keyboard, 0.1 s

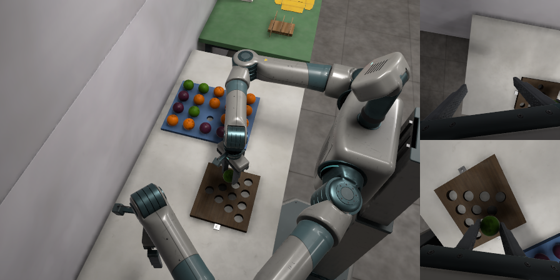R 104 1190 685, 0 100 1, -59 -1 80, 52. L -127 1006 357, 0 100 0, -2 0 100, 128. Camera 2079, 2 81 58, 100 -2 0

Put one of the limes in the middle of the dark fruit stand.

R> d3 f6 s11 q1 x2
